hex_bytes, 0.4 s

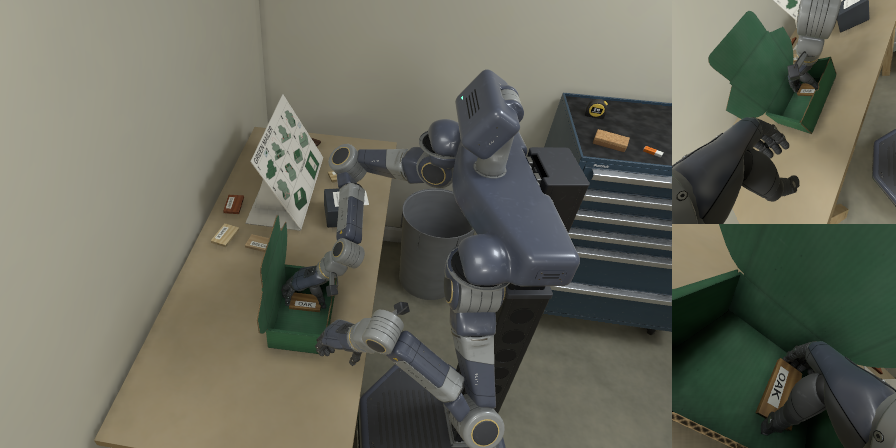R -62 1225 997, -1 100 0, -99 -1 13, 88, tips 15 -6 125, 21 96 126, 3 97 125, -12 97 122, -27 94 107. L 42 1089 736, 0 100 0, 72 0 -70, 42, tips 15 -18 125, 21 -75 125, 4 -75 125, -12 -75 121, -28 -77 109. Base. Camera 1241, 1 68 74, 100 -2 0

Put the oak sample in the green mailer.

8008008008008008000007F67BD7EC80187F7F280488E7F68008677F77FC86A7CC800800800800800800906800800800800800800800800800800800800800800800800800800
